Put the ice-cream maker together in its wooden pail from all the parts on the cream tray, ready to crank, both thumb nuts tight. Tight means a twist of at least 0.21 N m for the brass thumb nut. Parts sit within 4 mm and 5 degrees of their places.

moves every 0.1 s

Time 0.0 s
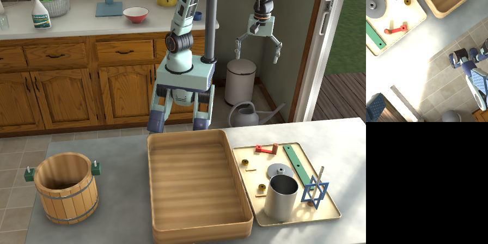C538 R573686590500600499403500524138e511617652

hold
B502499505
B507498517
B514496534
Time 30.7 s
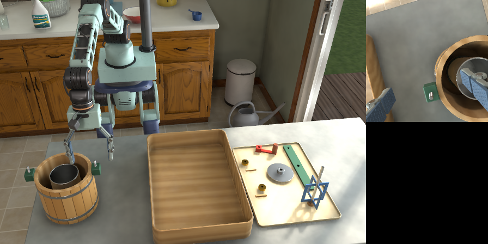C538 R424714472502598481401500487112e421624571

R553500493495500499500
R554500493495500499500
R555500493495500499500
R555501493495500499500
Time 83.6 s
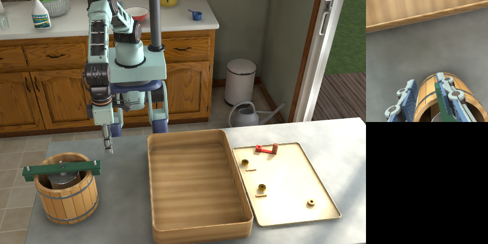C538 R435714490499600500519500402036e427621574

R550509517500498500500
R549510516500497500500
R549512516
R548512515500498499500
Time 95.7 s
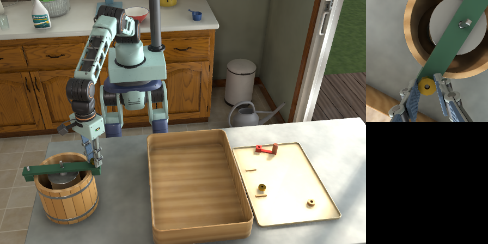C538 R420723481499600499427500568027e433633566

R502500501500554500500
R502500501500554500500
R502500501500554500500
R502500501500554500500
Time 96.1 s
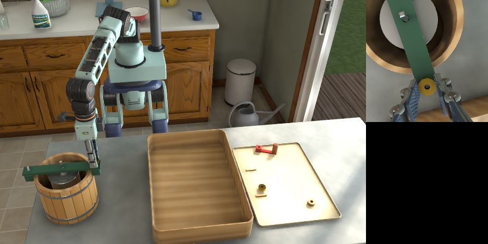C538 R420723481499600500500500600027e437634565

R502500500500553500500
R502500500500553500500
R502500500499553500500
R502500500499554500500
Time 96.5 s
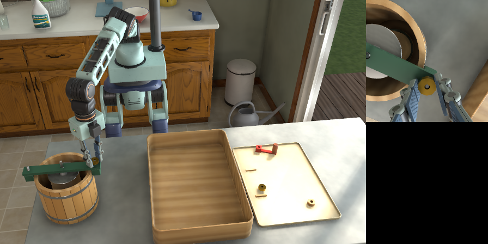C538 R420723481499600500573501568027e441635565

R502500500500553500500
R502500499499550500500
R502500499499531500500
hold
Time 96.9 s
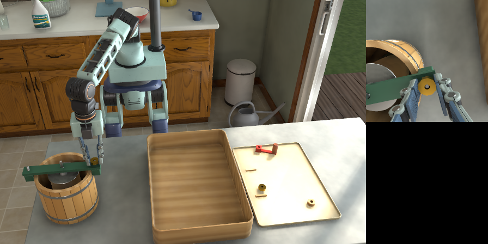C538 R421723481499600500599501516027e444637564

hold
hold
R501500499500500500511
hold
hold
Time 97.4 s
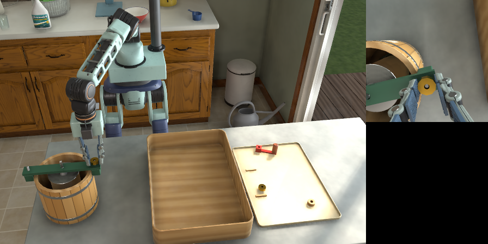C538 R421723481500600500599500515033e444637564

R500500500
R499500500500487500500
R500500500500465500500
R500500500500450500500
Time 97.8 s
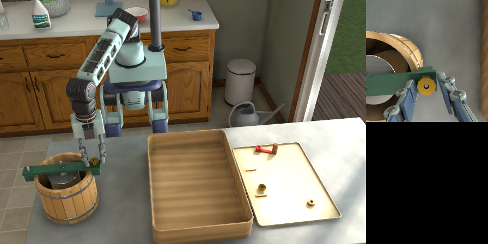C538 R421723481499600500592501539038e443636565

R500499500500446500500
R499500500500445500500
R500500500500445500500
R500500501500445500500
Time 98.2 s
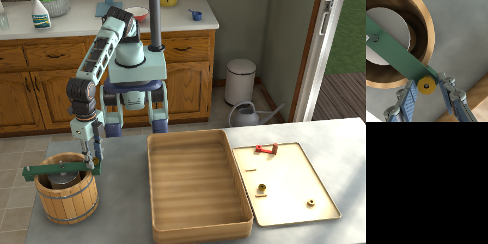C538 R421723481499600500533501594038e439635565

R500500500500444500500
R500500500500445500500
R500500500501446500500
R500500500501446500500
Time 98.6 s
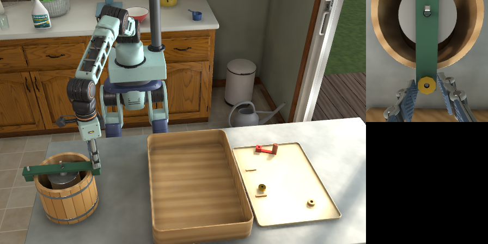C538 R421723481499600500451500587038e435633566

R500500500500446500500
R500500500500446500500
R500500500500445500500
R500500500500445500500
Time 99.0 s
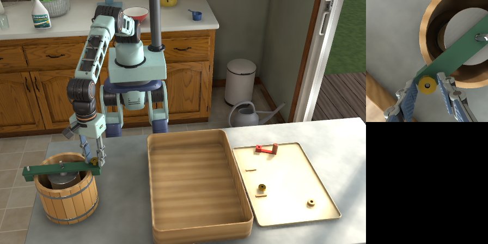C538 R421723481499600499403499522038e431633566

R500500500501445500500
R500499500501445500500
R499500500500445500500
R500500501500445500500
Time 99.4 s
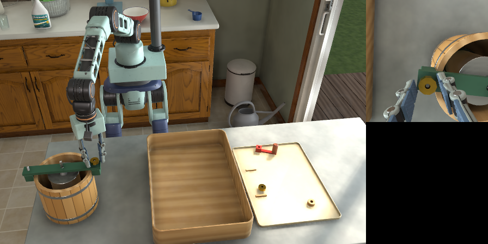C538 R421723481499600500418499442038e426633567

R500500500500446500500
R500500500500445500500
R500500500501446500500
R500500500501445500500
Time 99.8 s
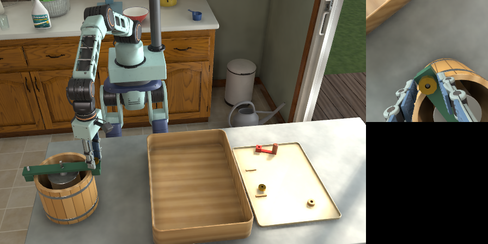C538 R421723481499600499477499403038e422633567

R500501500500445500500
R500501500500458500500
R500500500500479500500
R500500500
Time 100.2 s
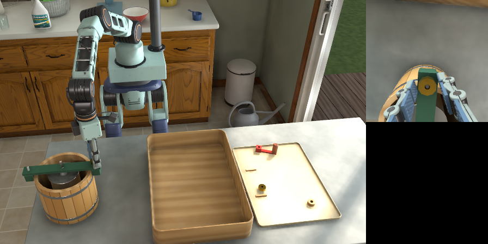C538 R421723481499600500546500411038e419634567

hold
hold
hold
R500500500500501500481
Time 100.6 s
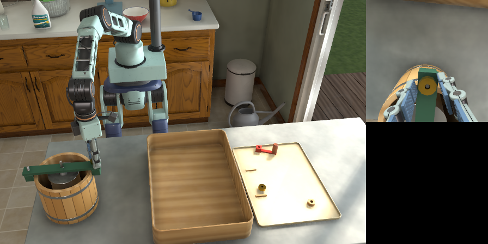C538 R421723481499600500546500411038e419634567

hold
hold
R500500500
hold
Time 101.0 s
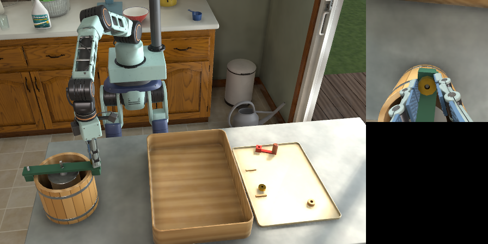C538 R421723481499600499545500411027e419634567

hold
R500500500500503500500
R500500500500523500500
R500500500500544500500
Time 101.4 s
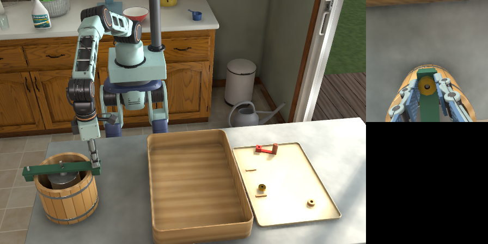C538 R421723481499600500523500403027e420634567

R500500500500554500500
R500500500500555500500
R500500501500555500500
R500500501500554500500
